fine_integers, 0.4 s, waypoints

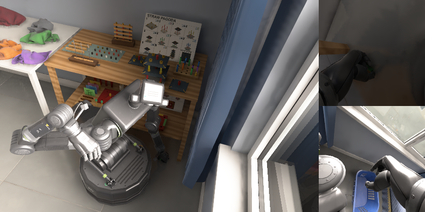R 207 -337 900, 0 0 -100, 100 8 0, 23, tips 15 20 125, 15 73 125, 7 44 74, -10 40 66, -22 39 59. L 192 328 7, -45 7 -89, -87 -25 42, 2, tips 9 -36 124, 18 -62 107, 6 -43 74, -10 -40 67, -30 -108 100. Base. Camera 697 -676 1757, -35 62 -70, 83 56 8
20709,-33684,90010,21244,23108,-21,2331,1473,2013,12476,1520,7330,12546,659,4357,7401,-1019,4009,6571,-2163,3919,5935,19247,32785,746,22385,-17673,-5925,187,920,-3589,12374,1829,-6221,10699,636,-4333,7437,-990,-4022,6657,-3050,-10812,9991,0,0,0

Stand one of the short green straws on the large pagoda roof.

20703,-33667,90013,21246,23111,-27,2335,1464,2017,12479,1509,7368,12537,658,4358,7412,-1025,4002,6573,-2134,3921,5934,19133,32805,754,22342,-17652,-5978,216,927,-3596,12374,1818,-6287,10690,680,-4345,7422,-989,-4082,6606,-3038,-10556,10172,2,3,-4
